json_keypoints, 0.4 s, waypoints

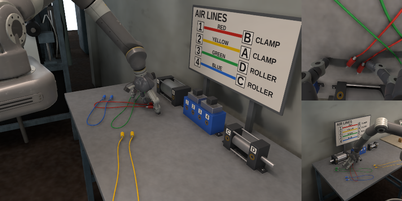R 656 196 22, 27 -2 -96, 12 99 1, 95, tips 0 -70 174, 30 125 157, 0 48 176, -30 125 157. Base. Camera 0 -684 560, 54 72 -43, 80 -60 0
{"arm": {"points": [623.6, 198.4, 137.1, 649.3, 138.7, 21.2, 663.3, 252.3, 22.3], "thumb": [0.0, -70.3, 174.3], "index": [30.3, 125.1, 156.6], "middle": [0.0, 47.6, 175.6], "ring": [-30.3, 125.1, 156.6]}, "base": [0.0, 0.0, 0.000]}

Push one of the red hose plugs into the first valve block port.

{"arm": {"points": [623.3, 195.0, 120.8, 650.7, 160.5, 2.7, 659.7, 236.5, 7.5], "thumb": [0.0, -50.0, 176.4], "index": [30.3, 125.2, 156.8], "middle": [0.0, 28.3, 160.4], "ring": [-30.3, 125.2, 156.8]}}
